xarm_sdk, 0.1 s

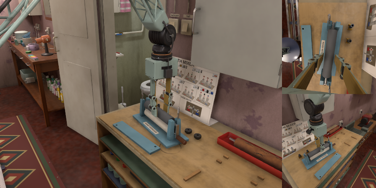R 815 57 118, 0 -1 -100, 98 -18 0, 52. Base. Camera 151 -632 591, 58 72 -38, 78 -62 0
arm.set_servo_cartesian([815.2, 56.8, 117.6, 180.0, 0.8, 79.6])
arm.set_gripper_position(251)
base.move(0.0, 0.0, 0.0)

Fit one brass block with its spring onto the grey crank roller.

arm.set_servo_cartesian([815.2, 56.8, 147.6, 180.0, -0.4, 79.1])
base.move(0.0, -0.1, 0.0)
